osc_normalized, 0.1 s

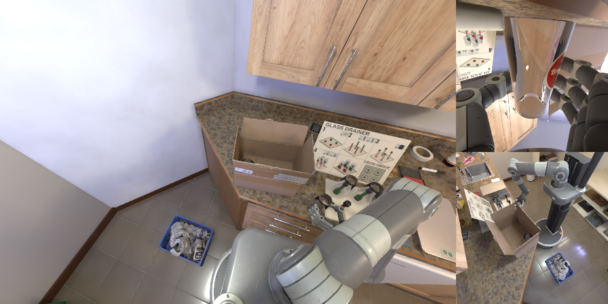R 425 -185 1003, 78 63 0, -63 78 -1, 64, tips 0 -43 175, 30 49 178, 0 45 178, -30 42 178. Base. Camera 11 178 1849, 57 17 -81, 29 -96 0

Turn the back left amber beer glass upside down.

[0.001, 0.000, -0.005, 0.000, 0.000, 0.000, 0.35, 0.000, -0.045, 0.015, 0.000, 0.019, 0.002, 0.000, 0.029, 0.007, 0.000, 0.026, 0.005, 0.000, 0.000, 0.000]
